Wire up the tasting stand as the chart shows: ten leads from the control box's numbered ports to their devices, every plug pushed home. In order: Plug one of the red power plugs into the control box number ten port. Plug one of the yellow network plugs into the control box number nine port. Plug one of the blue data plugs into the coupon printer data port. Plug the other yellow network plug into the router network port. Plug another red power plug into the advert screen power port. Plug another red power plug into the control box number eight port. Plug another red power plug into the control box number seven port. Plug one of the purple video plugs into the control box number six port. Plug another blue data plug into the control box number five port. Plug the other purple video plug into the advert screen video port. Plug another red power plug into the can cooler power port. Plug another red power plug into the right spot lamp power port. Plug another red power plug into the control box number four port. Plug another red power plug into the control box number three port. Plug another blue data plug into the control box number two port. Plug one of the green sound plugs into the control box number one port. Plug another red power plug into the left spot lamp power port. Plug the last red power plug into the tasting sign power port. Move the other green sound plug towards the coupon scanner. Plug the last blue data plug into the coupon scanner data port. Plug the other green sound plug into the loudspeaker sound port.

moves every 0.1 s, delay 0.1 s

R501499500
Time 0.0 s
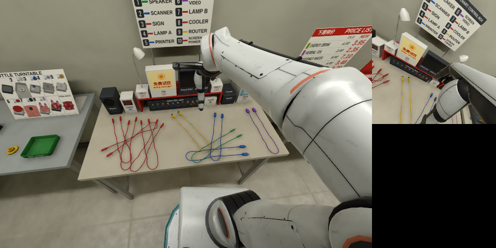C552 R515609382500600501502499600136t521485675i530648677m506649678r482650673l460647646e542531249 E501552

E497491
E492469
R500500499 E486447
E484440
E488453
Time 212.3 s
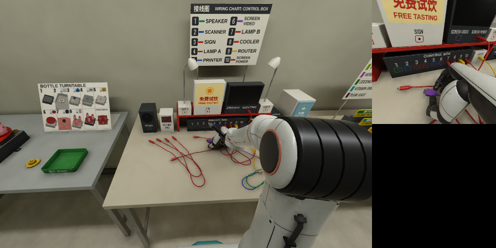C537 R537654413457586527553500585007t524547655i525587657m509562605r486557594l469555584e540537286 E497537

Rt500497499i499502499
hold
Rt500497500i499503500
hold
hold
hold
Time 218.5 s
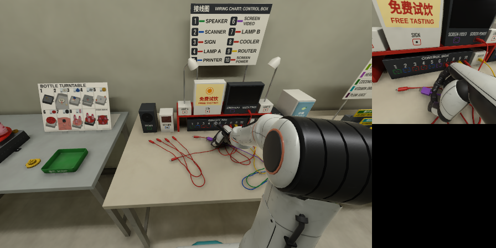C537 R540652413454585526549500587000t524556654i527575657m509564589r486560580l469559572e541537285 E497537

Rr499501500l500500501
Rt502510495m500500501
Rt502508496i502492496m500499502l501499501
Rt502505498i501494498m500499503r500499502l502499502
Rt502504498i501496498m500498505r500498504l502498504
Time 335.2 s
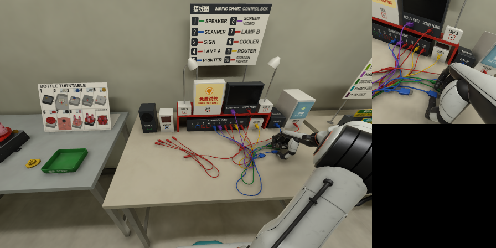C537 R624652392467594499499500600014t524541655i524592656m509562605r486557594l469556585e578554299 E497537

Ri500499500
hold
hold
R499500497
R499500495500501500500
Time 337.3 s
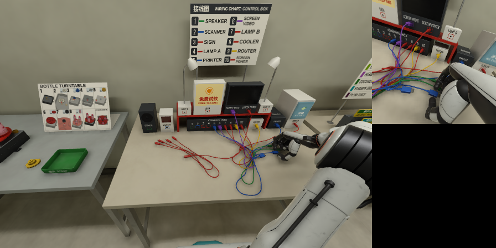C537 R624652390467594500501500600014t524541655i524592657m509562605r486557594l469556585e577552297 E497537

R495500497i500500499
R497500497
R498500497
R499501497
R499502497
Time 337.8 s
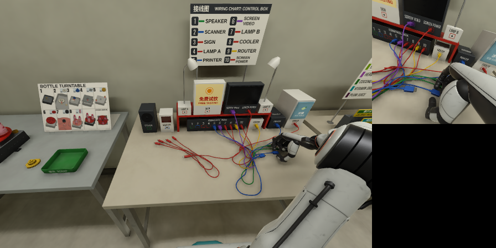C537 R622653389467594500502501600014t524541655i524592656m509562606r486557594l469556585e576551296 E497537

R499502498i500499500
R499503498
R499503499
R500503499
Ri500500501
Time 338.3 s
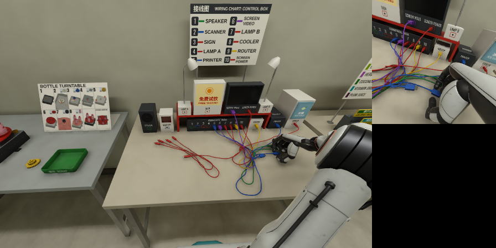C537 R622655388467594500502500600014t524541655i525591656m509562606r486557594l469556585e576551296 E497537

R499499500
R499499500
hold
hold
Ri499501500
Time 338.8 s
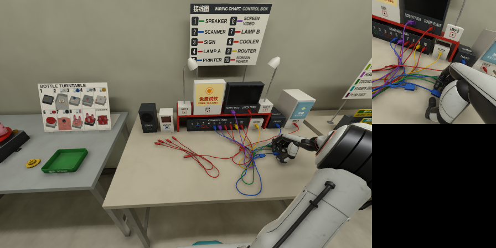C537 R622654388467594500502500600014t524541655i525591657m509562606r486557594l469556585e576551296 E497537

hold
hold
hold
Rt500502500i500498500
Rt500505500i500495500
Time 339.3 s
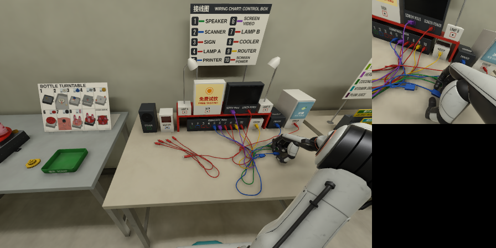C537 R622654388467594500502500600014t524541655i524592657m509562606r486557594l469556585e576551296 E497537

Ri501495500
Ri501495500
Rt500502500i501495500
Rt500502500i500495500
Rt500503500i500495500
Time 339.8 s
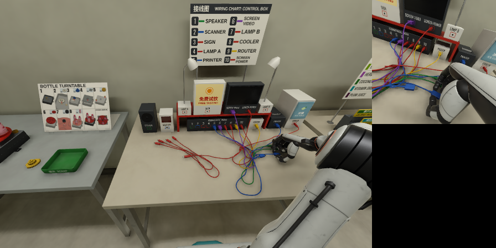C537 R622655388467594500502500600006t524547655i526586657m509562605r486557594l469556585e576551296 E497537

Rt500499500i500499500
Rt500502498i500497498m500500499r500500499l501500499
Rt501505497i501494496m500500495r500500496l501500496
Rt501508496i501492495
Ri501493497m500500495r500500496l501501496
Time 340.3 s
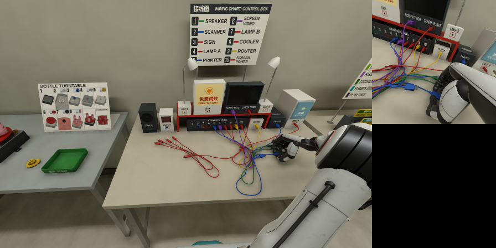C537 R622655388467594500502500600003t524548654i526582656m509562604r486557592l470556583e576551296 E497537

Rt501506499i501495499m500500496r500500496l501501496
Rt500503500i500497500m500500496r500500496
Rm500500496r500501496l500501497
Rm500500496r500501496l500501497
Rt501505498i501495498m500500496r499501496l500501497
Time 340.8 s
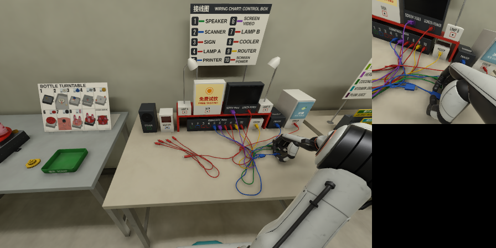C537 R622654388467594500502500600003t524548654i526582657m509562596r486557586l470557577e576551296 E497537

Ri501495497m500500496r499501497l500501497
Rt501507497i501494497m500501496r499501497l500501497
Rt501506498i501495498r500502498
Rt501505498i501496498m500502498
Ri501495498r500502499
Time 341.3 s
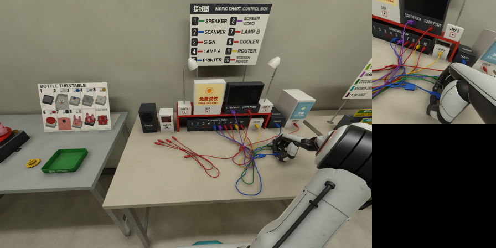C537 R622655388467594500502500600003t524548654i526581656m509563590r486558581l469559573e576551296 E497537

R499499499t500503499i500497499r499502499
R497497500499499500500
R495495502499496500500m500500501
R491496504500494500500l500500501
R489497504500493500500
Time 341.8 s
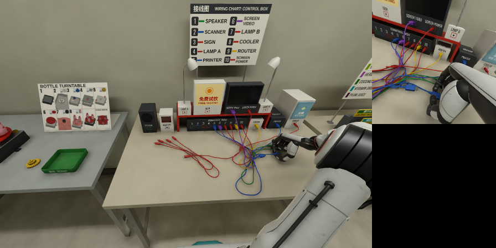C537 R621654389467594499499501600004t524548654i526582657m509564589r485560580l469559572e576551297 E497537

R488498504500493500500
R487499504500494501500
R487499503500494501500
R489499501500495500500
R490499500500496500500
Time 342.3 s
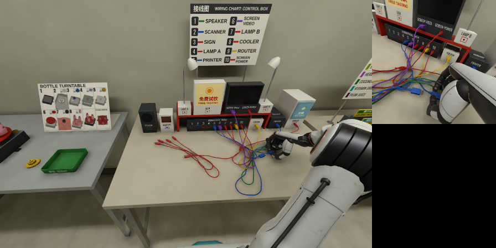C537 R615653391467594494487502599004t524548655i526582657m509564590r485561580l468559573e576552299 E497537

R490500500500496501500t501505498i501495498r500500501
R493501500500497501500
R497502500
hold
hold
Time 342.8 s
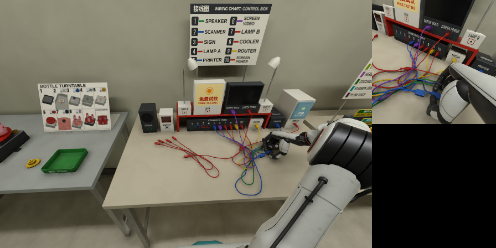C537 R612654391467594492481502598004t524548654i526582657m509564590r485560581l468559573e576553301 E497537

hold
R499499499501500499500t501504498i501496498m500499501
Rt501501499i500500499m500498506r500499502l502498503
R499499499500500500500t500498500i499505500m500497511r500497509l502496506
Rt500497500i499507500m500500509r500498507l501498506
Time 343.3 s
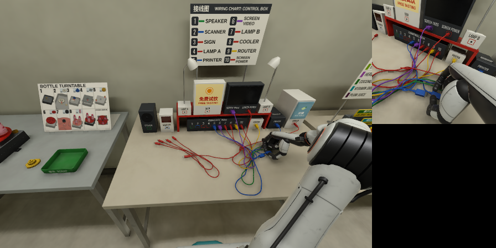C537 R612654391467594493481501598003t524548654i526582657m509563592r486560581l469558574e575553300 E497537

Ri499506500m500500505l500499504
Rm500500503r500500503l500500502
Ri500501500m500500503r500500503l500500502
Rm500500503r500500503l501500502
Ri500499500m500500503r500500503l501500503
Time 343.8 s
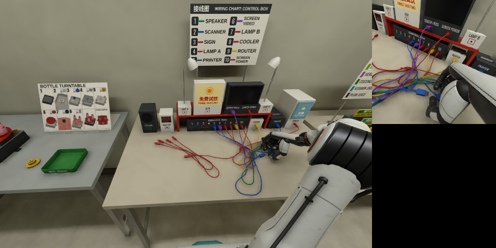C537 R612654391467594492481501598010t524545654i525589657m509561602r486558590l469556581e576553300 E497537

hold
R500496500r500499502l500500502
R499491499
R500486499
R503482499
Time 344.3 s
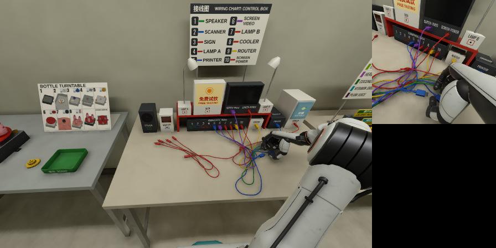C537 R612653391467594492481501598009t524545654i525589657m509561605r486557594l469555584e575552300 E497537

R505480500l501500500
R505480499
R504484500
R501492499
hold
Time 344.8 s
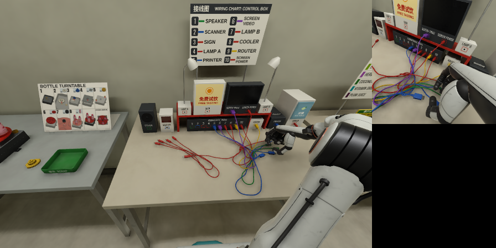C537 R614644391467594493481501598009t524545654i525589657m509561605r486557594l470555584e574551299 E497537

hold
hold
R499488499500500499500
R499476499501500498500t500503499i500497499m500501498r500500498l500500498
R500468498500500499500t500501500i500499500m499501500r500500499l501500500
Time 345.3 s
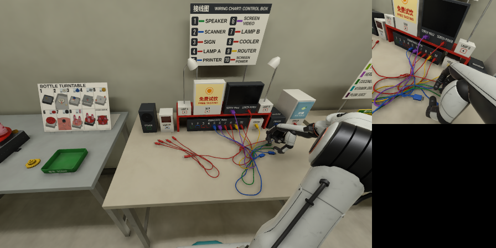C537 R614640391468594493482501598009t524545654i525589657m509561605r486557594l470555584e574551298 E497537

R500469498t500503499i500497499m500500499r500500499l500500499
R500479498499500500500t500500501i500500501m500500502r500500501l500500501
Rt500502500i500497499m500500501r500501500
Rt500499501i500501500r500500501
hold
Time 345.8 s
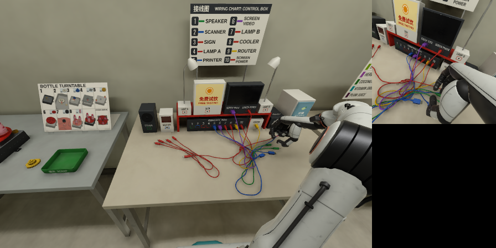C537 R614630390469595492482502598006t524547654i525586656m509562605r486557593l470555584e571548296 E497537

Ri500501500m500500501 B499500500
B491501500
B476503500
B461505500
B452506500
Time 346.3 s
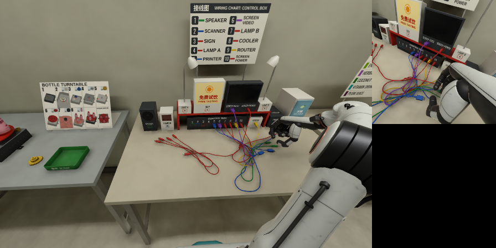C537 R614630390468594491482503598007t524546655i525587656m509562606r486557594l470555584e572549298 E497537

B450507500
B453506500
B463505500
B478503500
R499500502
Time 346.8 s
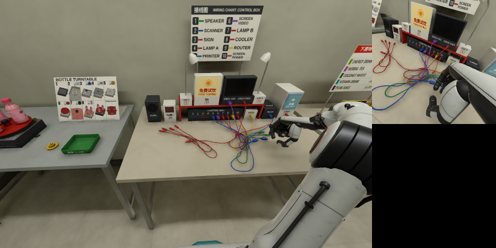C537 R614629391468595492482502598007t524546655i525587656m509562606r486557594l470555584e572548298 E497537

hold
hold
hold
hold
R488505499500502502500
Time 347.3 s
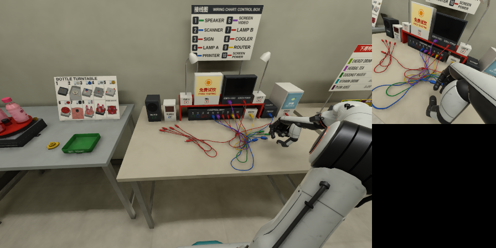C537 R614630390468595492482502598007t524546655i525587656m509562606r486557594l470555584e571548296 E497537

R478510500499505505500
R480509498501512506500
R489505497504520506500
R493503495505525507500
R492503496504526506500
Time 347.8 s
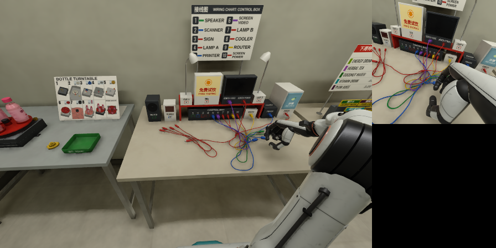C537 R606634391459591503504498600007t524546655i525587656m509562606r486557594l470555584e566544291 E497537

R491504496503526505500
R490505496503526505500
R489505496503526504500
R488505496502526502500
R488506496502525502500
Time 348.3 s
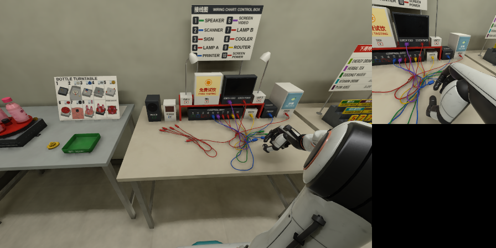C537 R601636391458585530551495586007t524546655i525587656m509562606r486557594l470555584e552537279 E497537

R487506497501524501500
R487507498500523501500
R487507498500521501500
R488508498500520501500
R488508499499520500500
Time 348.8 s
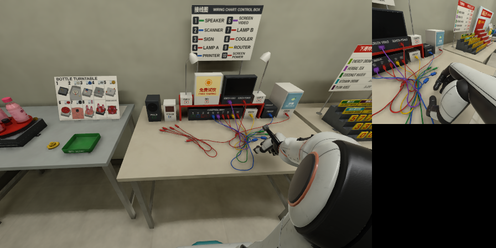C537 R596640390472583548583495556007t524546655i525587656m509562606r486557594l470555584e540535269 E497537

R488510499498520500500
R490511500497519500500
R492515501497516501500
R495517501496513501500
R497512501497508501500
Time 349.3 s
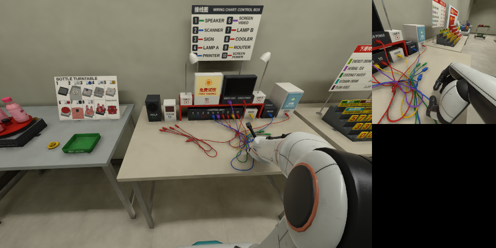C537 R592646390489584553597498524007t524546655i525587656m509562606r486557594l470555584e537534267 E497537

hold
hold
hold
hold
hold
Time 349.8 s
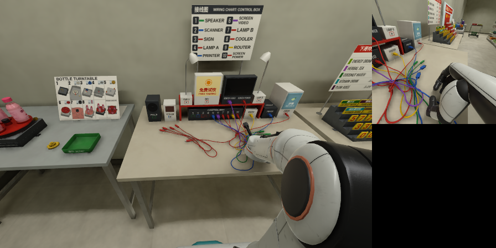C537 R591648390491585552598499519007t524546655i525587656m509562606r486557594l470555584e538535270 E497537

R501500500
hold
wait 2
R498500499500502500500
R495500499499504500500
R494500499499506499500
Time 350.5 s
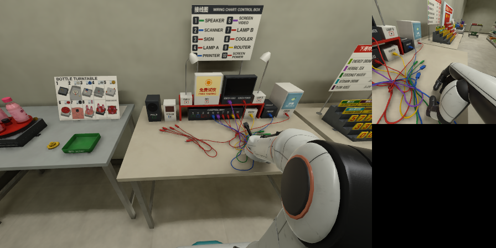C537 R591648390491585552598499518007t524546655i525587656m509562606r486557594l470555584e538535270 E497537

R495501499500505499500
R497503500500503500500
R499504500
R500505501
R500505500
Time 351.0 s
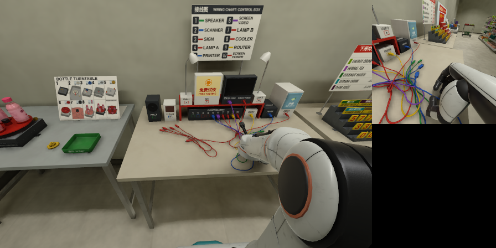C537 R590649390496586552599498511007t524546655i525587656m509562606r486557594l470555584e538535271 E497537

hold
hold
hold
Rt500506500i500496501
hold
Ri500495500
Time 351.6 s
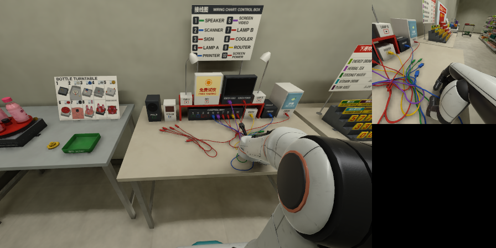C537 R590651391496586552599498511007t524546655i525587656m509562606r486557594l470555584e539535273 E497537

Rt500503500i501494500
Rt500502500i501494500
Rt500503500i501494500
Rt500503500i500494500
Rt500504500i500494499
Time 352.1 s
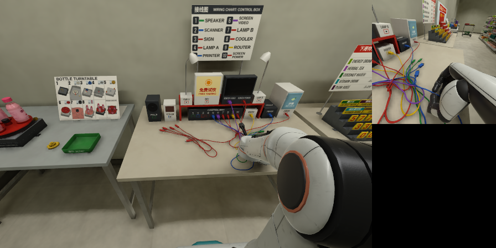C537 R590651391496586552599498511000t524553655i526578657m509561606r486557594l470555584e539535273 E497537

Rt500505499i501494498
Rt500506499i501494498
Rt501503498i501496498
Rt501507496i501492495m500500496r500501497l501500498
Rt501511494i502488493m500499495r500500496l501501496
Rr500500496
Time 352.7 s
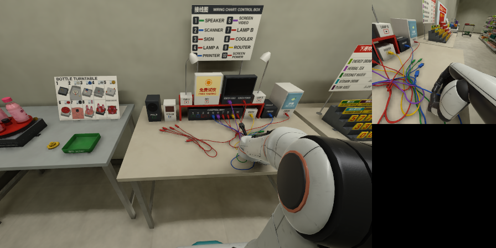C537 R590651391496586552599498511000t524556655i526575657m509561605r486557593l470555584e539535273 E497537

Rm500500495r500500496l501501496
Rt501510495i502490494m500500495r500500496l501501497
Rr500501496l501501497
Rm500500496r500501496l500501497
Rm500500496r500501496l500501497
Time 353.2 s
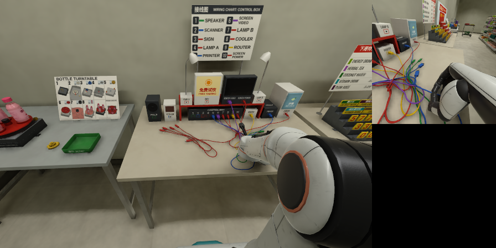C537 R590651391496586552599498511000t525557655i527573657m510561596r486558586l470557577e539535273 E497537

R500495501499501500500m500500496r500501496l500501497
R500487504496502500500m500501496r499501496l500501497
R499482506494503500500r499501497
R498481506493503500500m500502498r499502498l500501498
R499482506493503500500m500502498
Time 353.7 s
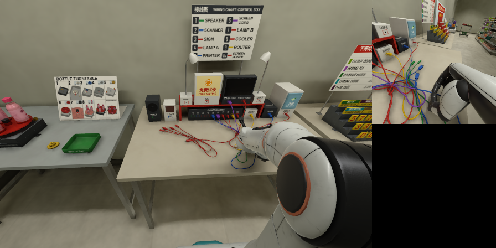C537 R590645392498589546600499507000t525557655i527573657m510562590r486559580l469559573e538535272 E497537

R500484508493504500500r500502499
R500486510493504500500
R500486510493504500500
R500486510493504500500
R500485510493504500500
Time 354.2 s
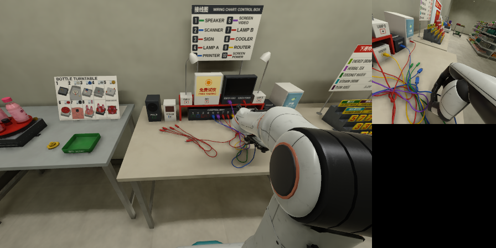C537 R590637396501594535600499499000t525557655i527573657m510564589r486561579l469560572e539535277 E497537

R501485512492505500500
R502485516491506501500
R503486519491506501500
R503486520491506501500
R502489515493505501500
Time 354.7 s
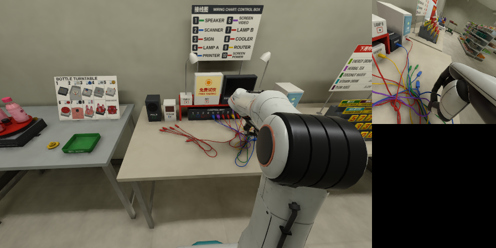C537 R591630403503598519599499488000t525557655i527573657m510564589r486561579l469560572e540539290 E497537

hold
hold
hold
hold
hold
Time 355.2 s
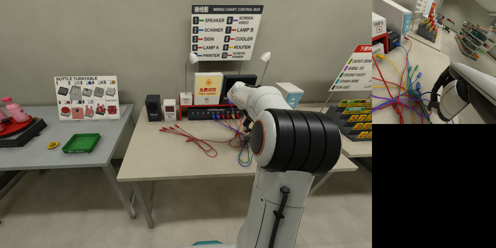C537 R591628406503599514599499485000t525557655i527573657m510564589r486561579l469560572e541541298 E497537

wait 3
R500496501500501500500
R500493503500502500500
R500492504500502500500
R500493504500502499500
R499492504
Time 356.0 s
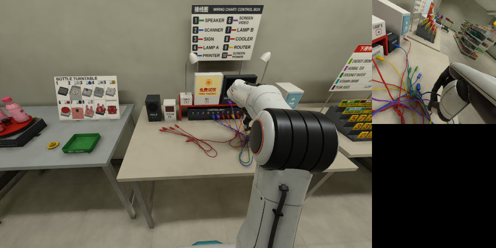C537 R591626407503599515598499483000t525557655i527573657m510564589r486561579l469560572e541542299 E497537

R499492504500501500500
R500492503500501500500
R500493502
R499492502
R499492502
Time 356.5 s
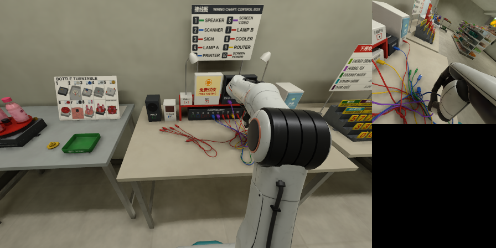C537 R591622409504599514598498480000t525557655i527573657m510564589r486561579l469560572e541543301 E497537

R499493502
R499493502
R499495501
hold
hold
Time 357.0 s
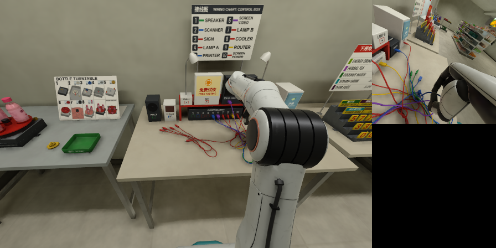C537 R590619411504599514598498481000t525557655i527573657m510564589r486561579l469560572e541543302 E497537

hold
R501496499
R501493499
R502492499
R502493499
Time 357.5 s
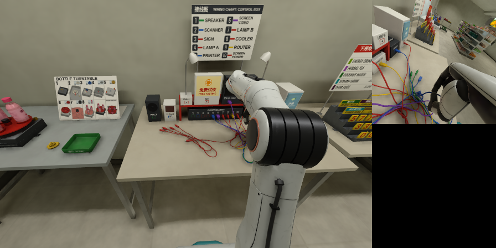C537 R590618411504599514598498481000t525557655i527573657m510564589r486561579l469560572e541543302 E497537

R501493499
R501493499
R501492499
R501493499
R501495499
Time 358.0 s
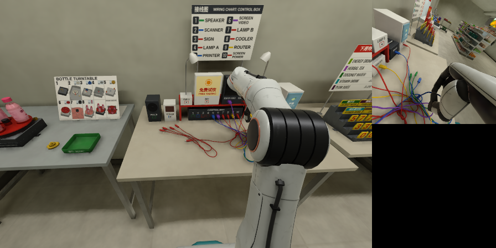C537 R591614411504599514598498481000t525557655i527573657m510564589r486561579l469560572e541543302 E497537

hold
hold
hold
hold
R499491500502500500500
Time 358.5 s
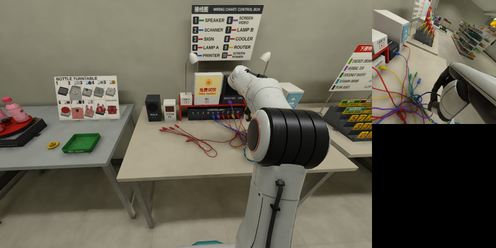C537 R592613411504599514598498480000t525557655i527573657m510564589r486561579l469560572e541543302 E497537

R498483500503499500500
R498479499503496501500
R498481499503493503500
R499481499503490504500
R499480498502488505500
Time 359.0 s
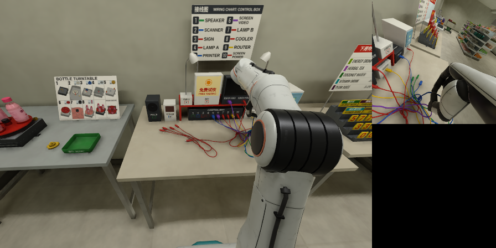C537 R590606411502598519599501486000t525557655i527573657m510564589r486561579l469560572e541541297 E497537

R499481495502486504500
R498481494503485503500
R497482493503486503500
R497481493504486503500
R497482493504486502500
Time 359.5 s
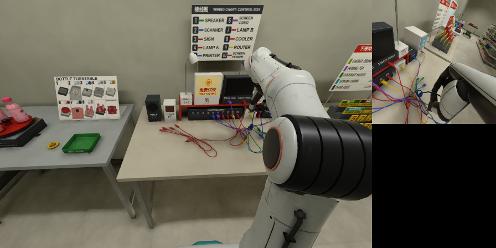C537 R588596409488597520598509515000t525557655i527573657m510564589r486561579l469560572e541538287 E497537

R497481493504486501500
R497481493505486500500
R497480492506486499500
R496480492506487498500
R496480493506489498500
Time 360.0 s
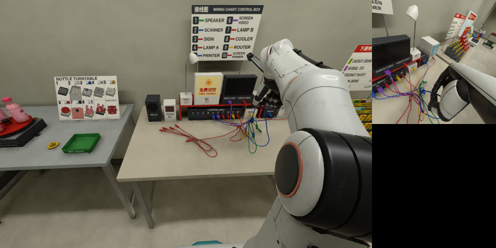C537 R586587406483596523592507539000t525557655i527573657m510564589r486561579l469560572e540535276 E497537

R497480493506490498500
R497481493506492498500
R498487495
R499494498502499499500
R500498499
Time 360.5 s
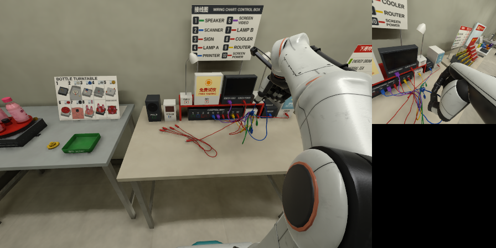C537 R585579404482594529584500554000t525557655i527573657m510564589r486561579l469560572e537534268 E497537

hold
hold
hold
hold
hold
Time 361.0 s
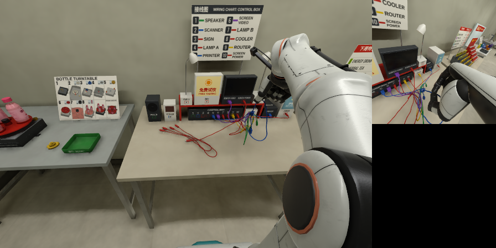C537 R585579404483594529584499554000t525557655i527573657m510564589r486561579l469560572e537534267 E497537

hold
hold
R497504500500501501500
R495510502
R493514503500502500500
